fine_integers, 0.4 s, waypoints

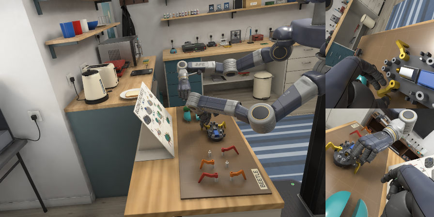R 598 -202 941, 0 25 -97, 0 97 25, 62, tips 15 -6 124, 15 99 125, 6 44 74, -10 40 66, -22 39 59. L 528 -50 872, 13 -20 -97, 60 80 -8, 19, tips 15 -30 124, 23 -64 126, 6 -63 126, -10 -40 64, -22 -39 58. Base. Camera 643 1007 1480, 8 -90 -42, -99 -4 -12
59784,-20238,94074,-37,31156,3996,6194,1508,-560,12437,1501,9881,12518,592,4385,7409,-991,4007,6607,-2173,3904,5942,52801,-5044,87152,9132,27978,-2203,1872,1489,-2974,12448,2337,-6357,12559,646,-6336,12568,-1003,-4008,6447,-2161,-3881,5840,0,0,0

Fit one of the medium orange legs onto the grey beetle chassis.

59785,-20250,94069,-37,31156,3999,6220,1528,-571,12398,1506,9887,12516,594,4387,7420,-995,4016,6601,-2123,3898,5858,53131,-2680,91327,8484,28126,-2074,1857,1488,-2949,12446,2331,-6434,12561,648,-6327,12570,-1005,-4028,6608,-2133,-3885,5889,-5,1,0
